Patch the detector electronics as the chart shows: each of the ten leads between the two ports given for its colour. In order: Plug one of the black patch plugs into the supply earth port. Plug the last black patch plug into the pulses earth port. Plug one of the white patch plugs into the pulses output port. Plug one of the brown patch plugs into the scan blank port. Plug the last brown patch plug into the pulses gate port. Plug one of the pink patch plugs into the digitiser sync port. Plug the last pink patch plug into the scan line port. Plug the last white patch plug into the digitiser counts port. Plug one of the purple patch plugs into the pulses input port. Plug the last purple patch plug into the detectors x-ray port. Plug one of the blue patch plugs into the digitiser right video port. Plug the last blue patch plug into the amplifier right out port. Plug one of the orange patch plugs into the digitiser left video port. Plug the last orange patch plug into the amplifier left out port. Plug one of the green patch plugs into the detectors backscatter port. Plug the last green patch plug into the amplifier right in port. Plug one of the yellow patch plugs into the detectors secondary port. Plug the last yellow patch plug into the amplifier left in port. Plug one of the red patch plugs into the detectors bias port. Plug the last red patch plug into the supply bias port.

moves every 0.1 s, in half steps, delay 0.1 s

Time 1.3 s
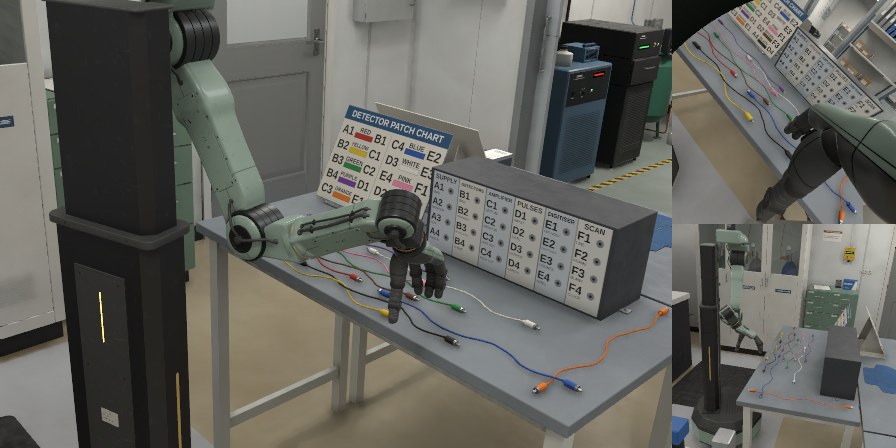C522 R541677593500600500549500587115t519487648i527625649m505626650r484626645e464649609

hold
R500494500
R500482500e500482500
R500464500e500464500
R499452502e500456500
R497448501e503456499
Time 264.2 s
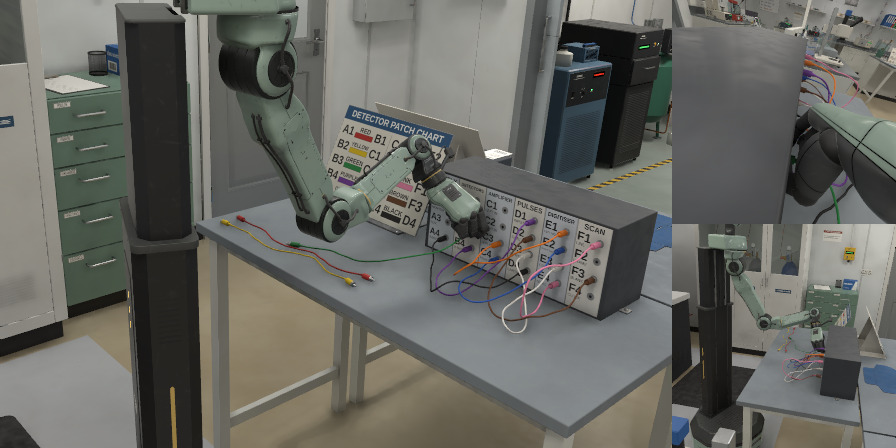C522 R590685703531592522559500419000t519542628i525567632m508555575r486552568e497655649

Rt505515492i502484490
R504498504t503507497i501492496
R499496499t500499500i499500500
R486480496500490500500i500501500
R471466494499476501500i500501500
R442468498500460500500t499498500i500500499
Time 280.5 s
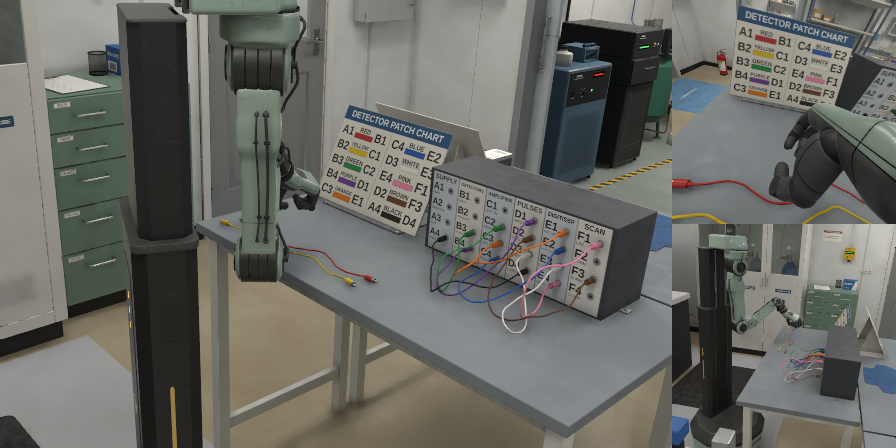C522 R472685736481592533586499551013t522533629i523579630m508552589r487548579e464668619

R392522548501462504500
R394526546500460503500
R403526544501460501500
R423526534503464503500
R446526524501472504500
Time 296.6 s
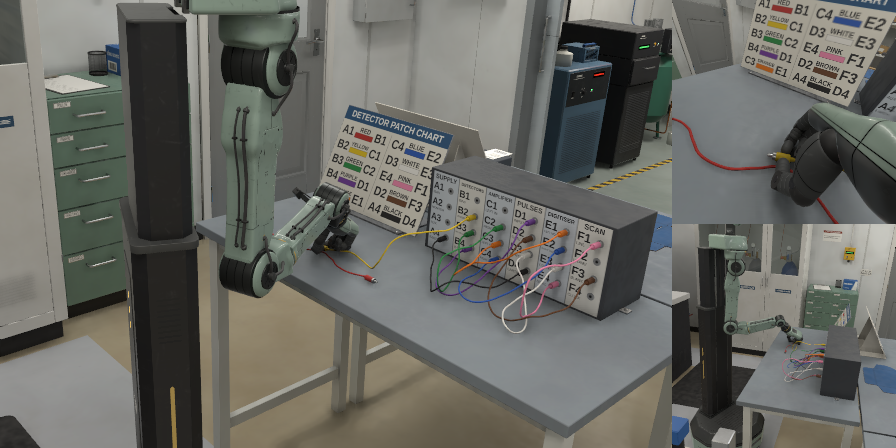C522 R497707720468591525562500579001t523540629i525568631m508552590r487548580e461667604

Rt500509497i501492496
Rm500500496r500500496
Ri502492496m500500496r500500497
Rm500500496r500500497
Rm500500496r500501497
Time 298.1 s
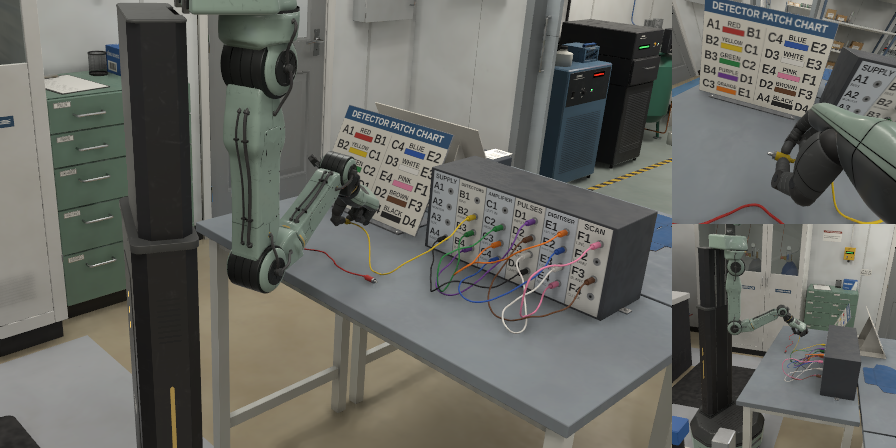C522 R514685719476591533581500558001t523541629i525567631m508554576r486551567e465668611

R599450479497544500500
R601454475497544500500
R602456471499544499500
R601460466499544499500
R599462460499546499500
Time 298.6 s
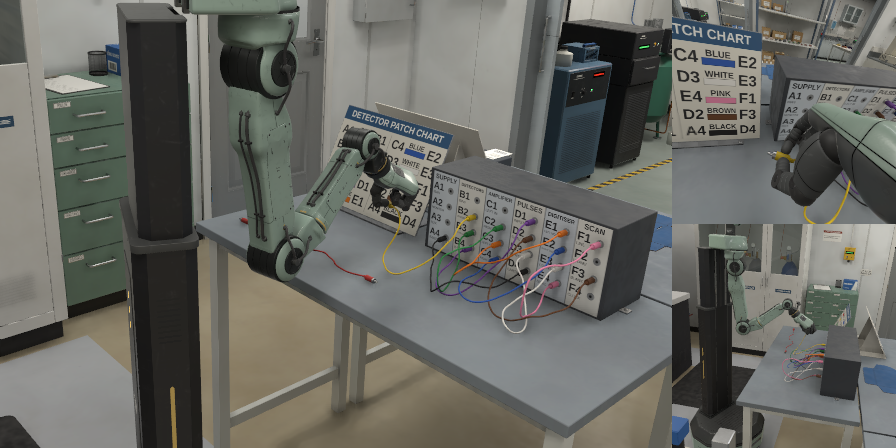C522 R545670713493591540599501517000t523541629i525567631m508554576r486551567e476666625

R597464456497548497500
R593468452496548498500
R592472447497550500500
R591476443497552500500
R587480439497552500500
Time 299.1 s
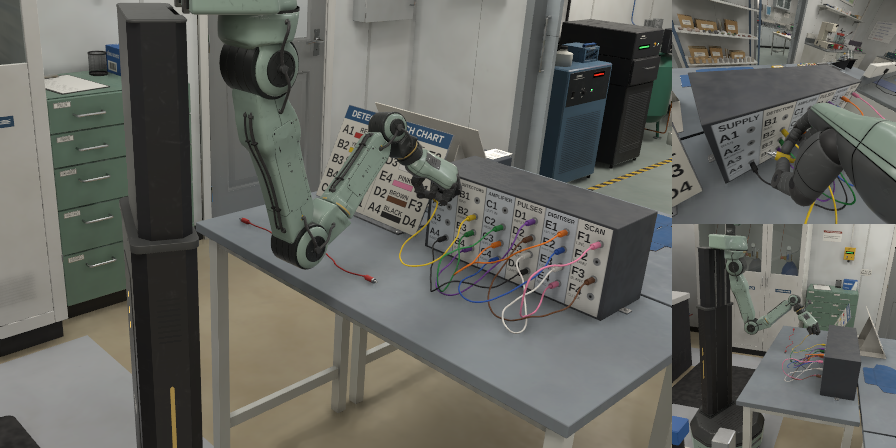C522 R569662701509592539597501476000t523541629i525567631m508554576r486551567e486663633

R582486435499554499500
R578494434497556500500
R569508442497556500500
R558520457496550498500
R541526480497536500500
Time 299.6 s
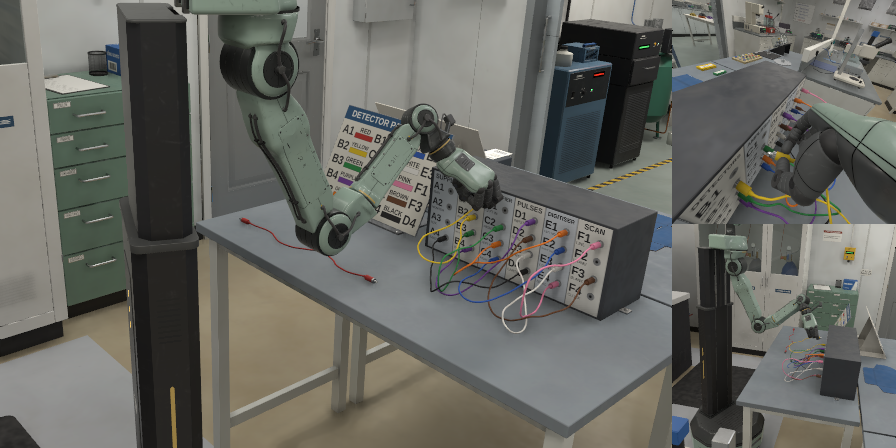C522 R592660684526592529573501432000t523541629i525567631m508554576r486551567e498658640

R528522499499520499500
R515514505499508499500
Rt500507497i501492496
Ri501493496
R500500500t500504498i501495498
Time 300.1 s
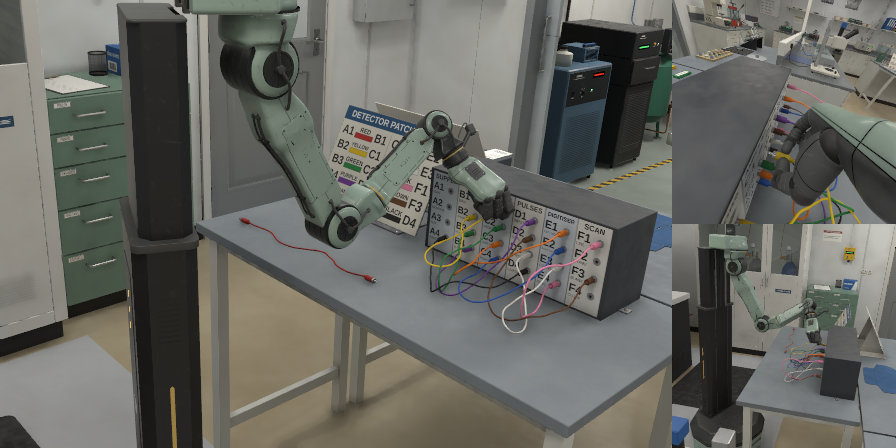C522 R599664682531592523560500420000t523541629i525567631m508554576r486551567e502655643

Rm500500501
Rr501500501
Rm500500502
hold
hold
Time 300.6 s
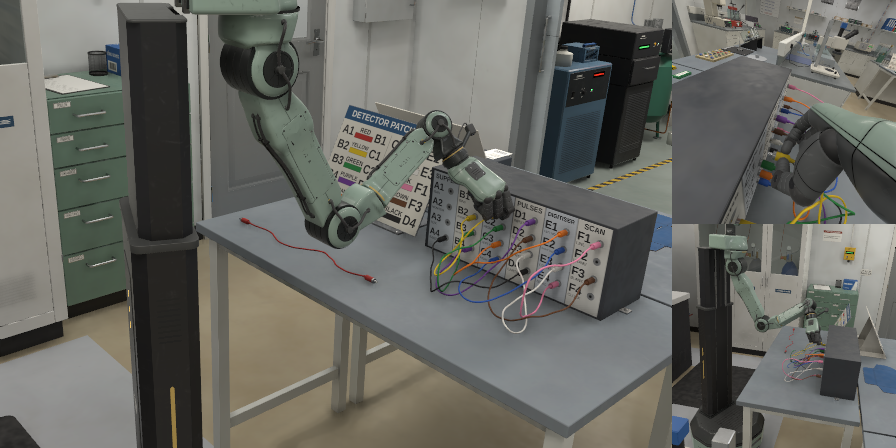C522 R599664682531592523560500420001t523540629i525567631m508554577r487551568e502655643

hold
hold
R504496502497500505500t500505498i501495497r500500501
R510492505494500508500t500508496i501492495
R512494508t500509496i501491495m500500499r499500500
R509500508r500500499
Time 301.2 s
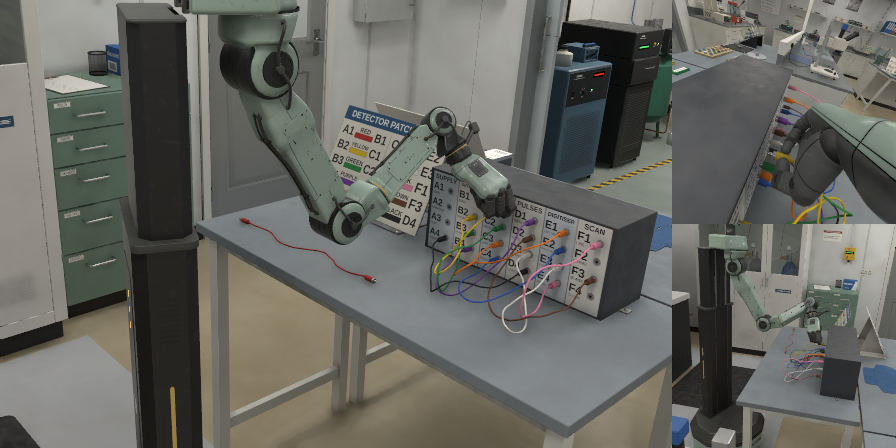C522 R600663683528594521560500420001t523541629i525567631m508554578r487551569e504654645

R505500506t500508496i502492495
R504498504m500500499
R504500504
R504502504
R505502506t500509496i501491495r500500499
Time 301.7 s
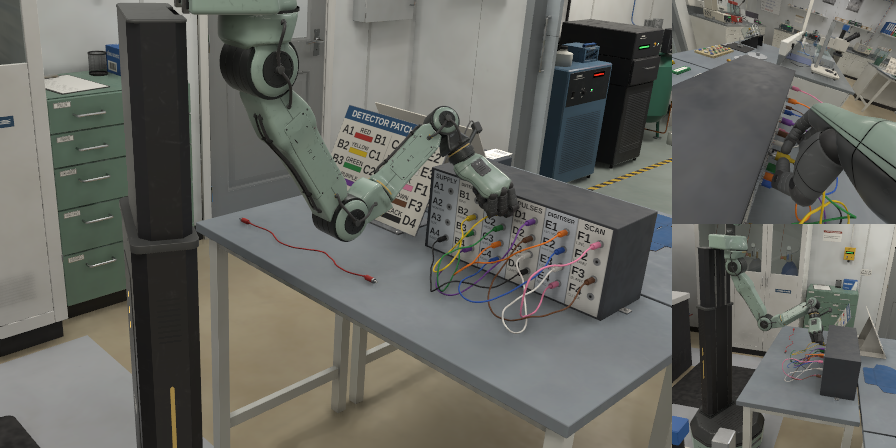C522 R601664684528594520560500420000t523541629i525567631m508554576r487551568e506653646

R505500506t501511495i502490494
R505500506t502512494i502488493
R505502506t502514493i502487492
R507500507t503515493i502485491
R508500506t503517492i503484490
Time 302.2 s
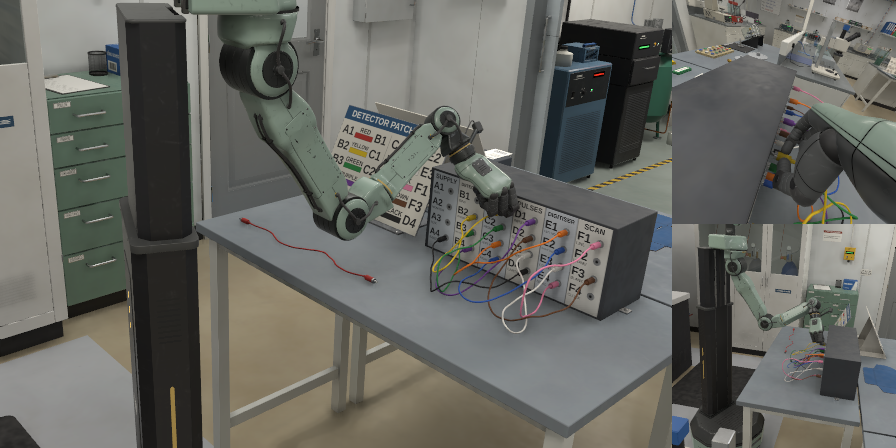C522 R602664685528594520560500420000t521541629i524567631m508554576r487551567e507652647

R509500508
R511500509
R511500512500498500500t504516492
R512500513
R512500513
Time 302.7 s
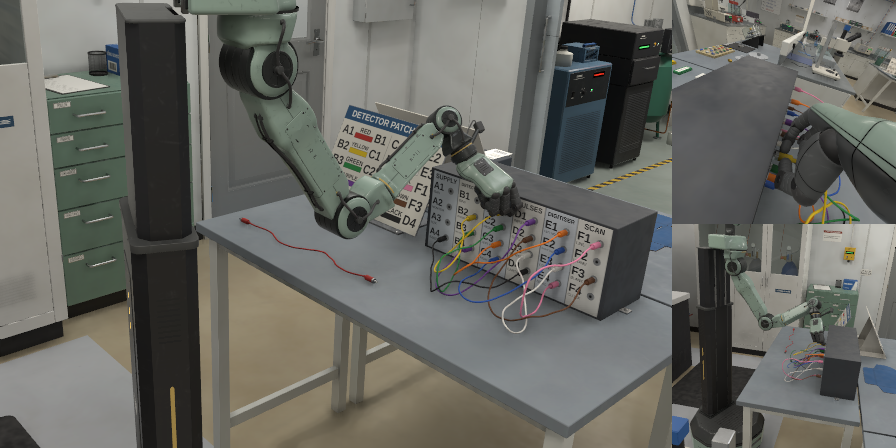C522 R603664685527594520560500420000t519542628i527567632m508554576r487551567e508651647

R513500515
hold
hold
Rt507516492i501483489
R507500507500500500500t505512494i500486491
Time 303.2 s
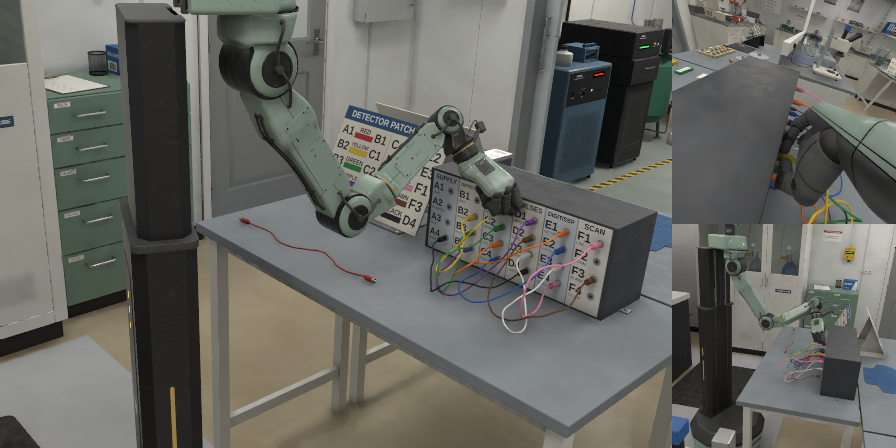C522 R604664686527594520560500420000t519542628i527567632m508554576r487551567e508651648

R504500504t502504498i500495497
R497496500t500499500i501500500
R482482500500492500500i499501500
R459472505500482500500t499499500i500501500
R424478520500470500500t499498500i500500499
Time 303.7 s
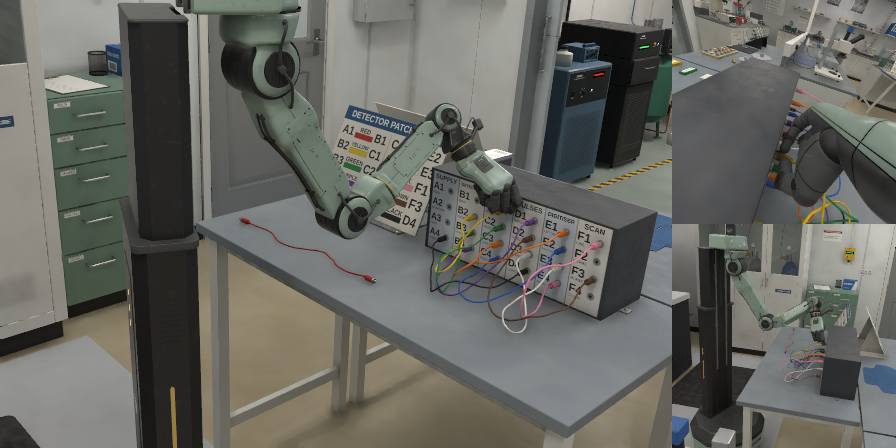C522 R602661687527594522563500423001t519541628i527570633m508554576r487551567e507652647

R397494535500464500500t501496500i500503499m500499503r500499502
R388506543501462499500t502493501i498508499m500499507r500499506
R390516545500464500500t503491502i498510499m500498509r500497508
R391520546500466500500t502494500i497507499m500499508r500498508
R390522547501468501500t502499500m500500506r500499506
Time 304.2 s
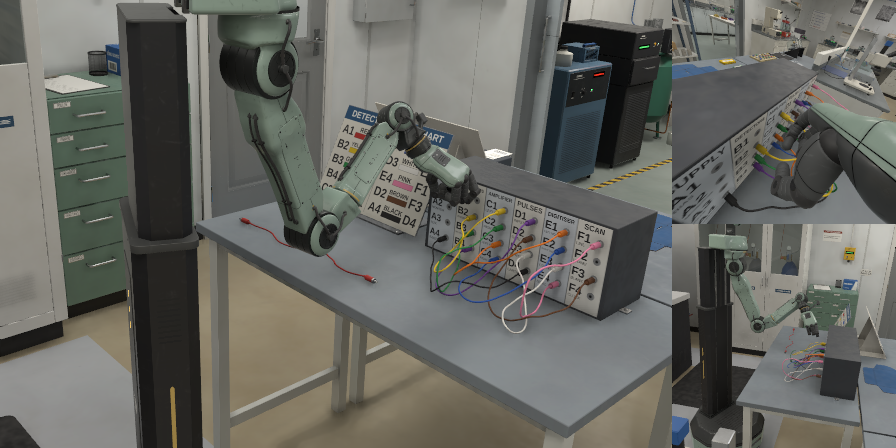C522 R573661697519594529585499447012t521533630i525578631m508552584r487549574e491660641

R390522547501468501500m500501504r500500504
R389522550503468500500i499500500
R389524550504468502500
R390526547503468503500m500500501r500500501
R391526549501470501500
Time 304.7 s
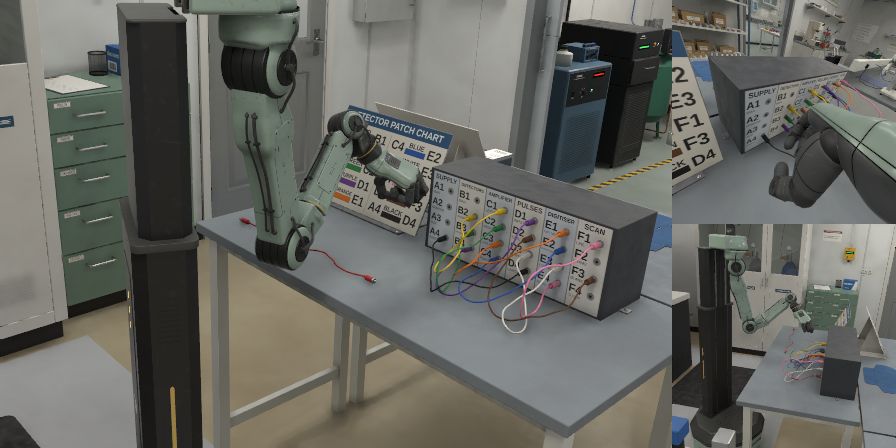C522 R542668711510593535597499475013t523533629i523579630m508552589r487548579e476665632

R391526549501470501500
R391526549501470501500
R391526549503470503500
R391528549503468503500
R392528550501468501500
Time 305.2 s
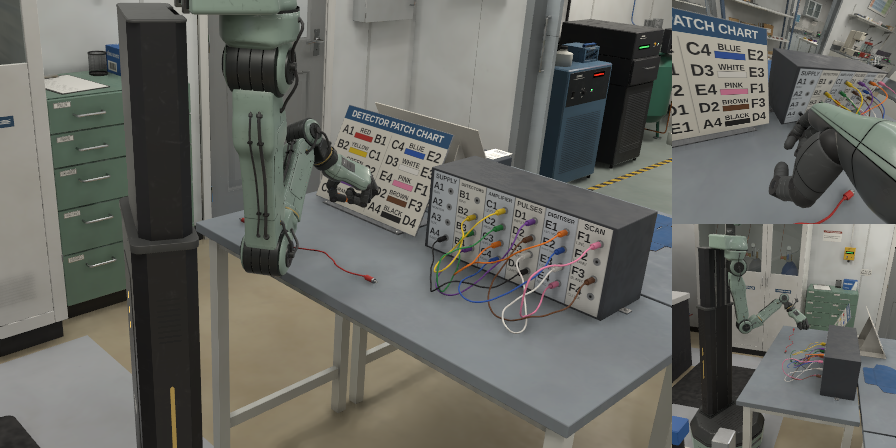C522 R511674724500593537600499502013t523534629i523579630m508552590r487548580e468667626

R391528552501470501500
R391530552503470503500
R392530550503468503500
R392530550503466503500
R392530550503466503500
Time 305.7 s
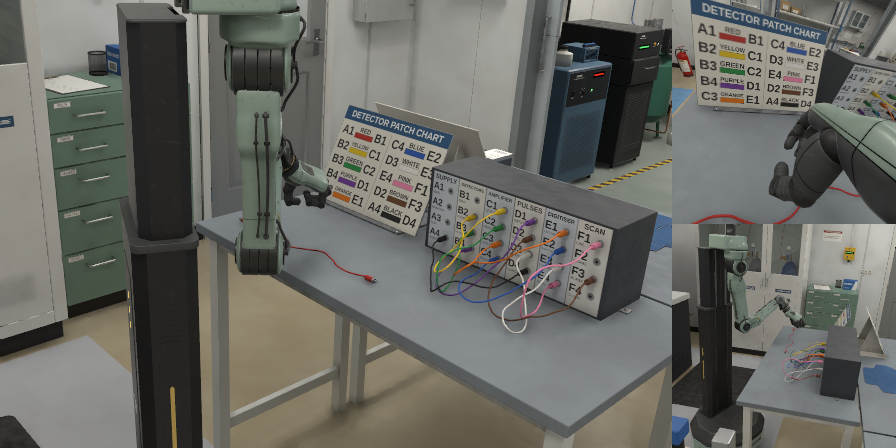C522 R481683738489593536595499531013t523534629i523579630m508552590r487548580e464667625

R395530551503466503500
R396532552503464503500
R402536550503464503500
R423534539503468503500
R447530528501476501500
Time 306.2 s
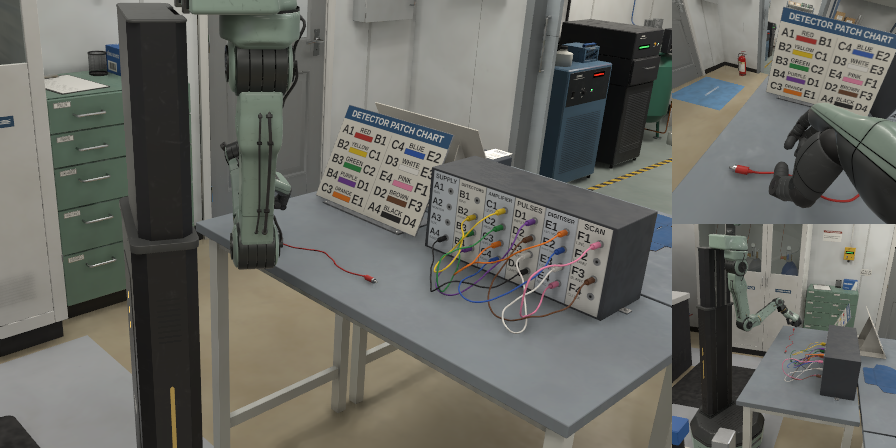C522 R453692751477592532580500560013t523534629i523579630m508552590r487548580e461666631

R474518515501486501500
hold
R500500500
hold
R499502501
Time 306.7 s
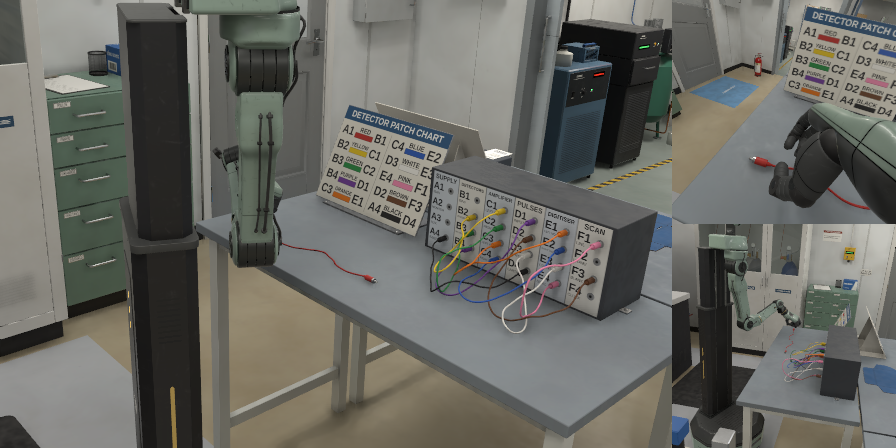C522 R447695754473592530575500567013t523534629i523579630m508552590r487548580e460666632

R492510509
R483518517
R477526523501500501500
R476534527
R480536520
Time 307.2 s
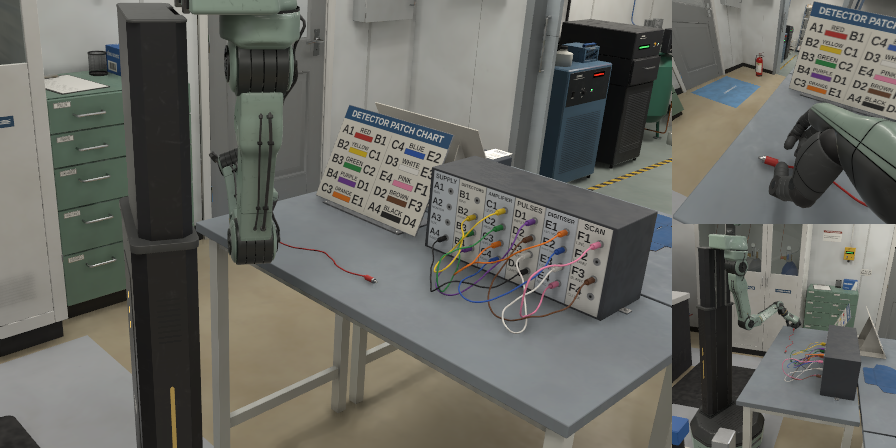C522 R443700758473591530575500567013t523534629i523579630m508552590r487548580e459665635

R490534509
R497528503
R500518500
R500508500
hold
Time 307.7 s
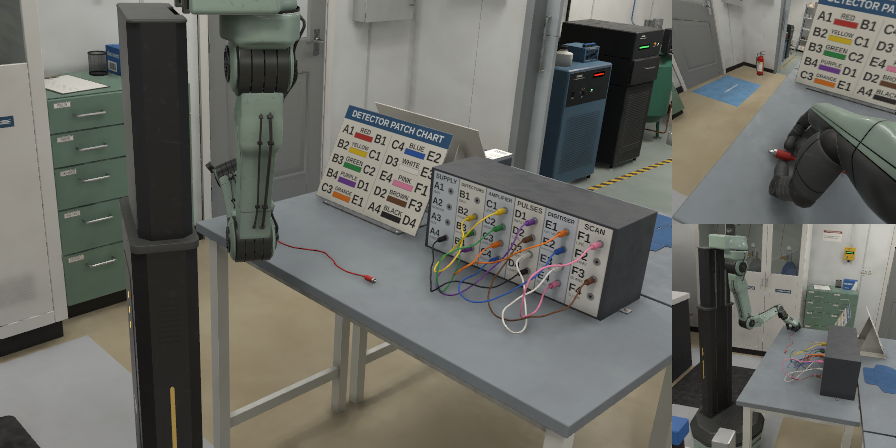C522 R441707761473591531574500567013t523534629i523579630m508552590r487548580e458664637

R500500500
Rt499502499i500498500
Rt500505499i501495500
hold
Rt500503500i500495500
Ri500495500
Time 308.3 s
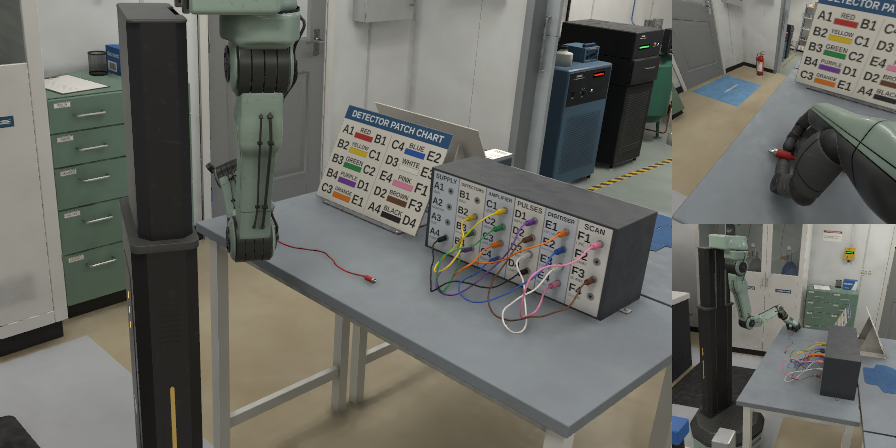C522 R441707761473591531574500567007t523538628i524575630m508552590r487548580e458664637

Rt500501500i501495500
Rt500502500i501495500
Rt500503500i501495500
Rt500504500i500498500
Rt500501499i500499499
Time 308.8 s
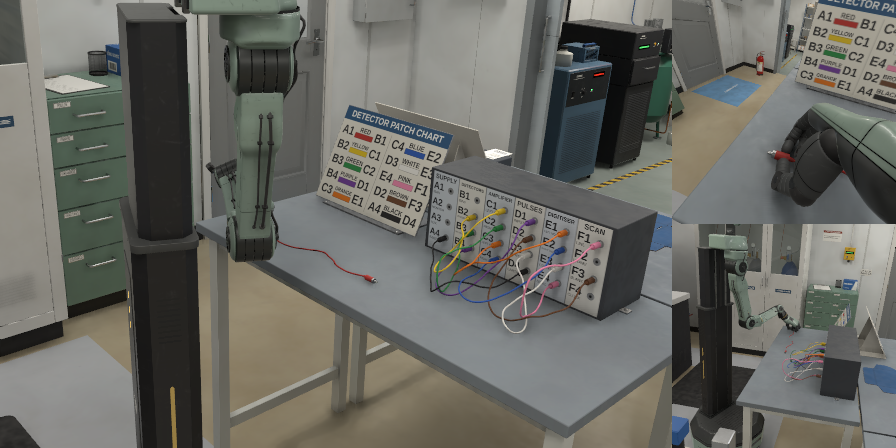C522 R441707761473591531574500567001t522540629i525568631m508552590r487548580e458664637

Rt500504498i500496497m500500497r500500497
Rt501506496i501493495m500499496r500500496
hold
Rt501508497i501492497m500500496r500500496
Rm500500496
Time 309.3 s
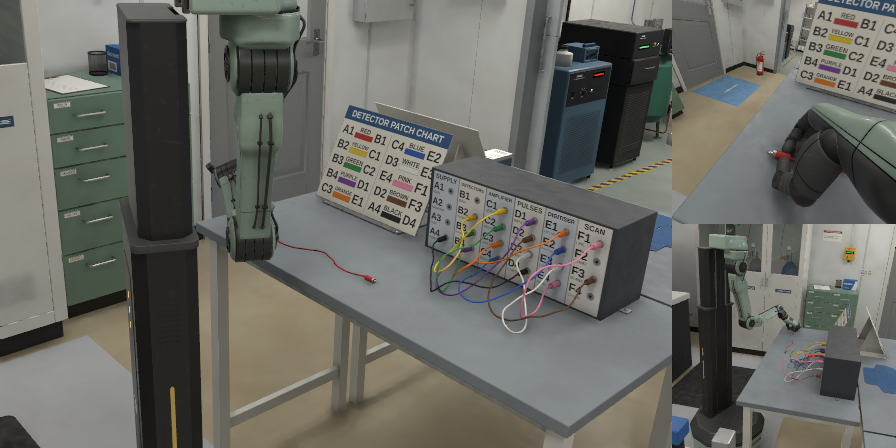C522 R441707761473591531574500567000t522541628i525567629m508552586r487548576e458664637

Rm500500496r500500497
Rm500500496r500501497
R500496500m500500496r500501497
R500478506505502503500
R499456514512502505500m500501497r500501497
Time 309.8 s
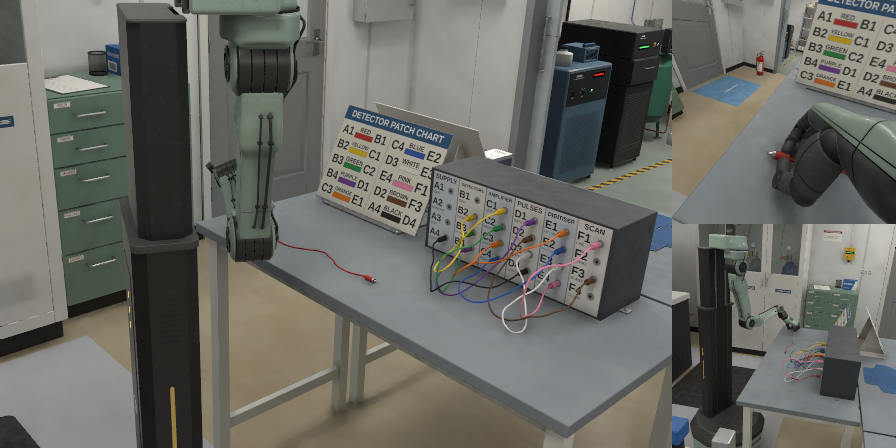C522 R441706761472591531575500567000t522541628i525567630m508552579r487549571e458664637

R500428524517504504500
R500402533522506504500
R501388537524506506500m500501498r499502499
R506386537524506506500
R509386535522508504500
